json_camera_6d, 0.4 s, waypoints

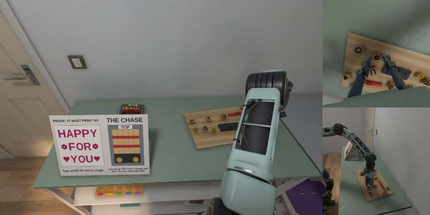R 517 102 895, -1 71 70, -74 46 -48, 41. Base. Camera 1567, 0 -71 -71
{"arm": {"position": [0.517, 0.102, 0.895], "rotation": [0.667, 0.525, -0.529, -0.745, 0.465, -0.479], "gripper": 0.041}, "base": [0.000, 0.000, 0.000]}

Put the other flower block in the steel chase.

{"arm": {"position": [0.517, 0.112, 0.907], "rotation": [0.663, 0.528, -0.531, -0.749, 0.464, -0.474], "gripper": 0.041}, "base": [0.000, 0.000, 0.000]}
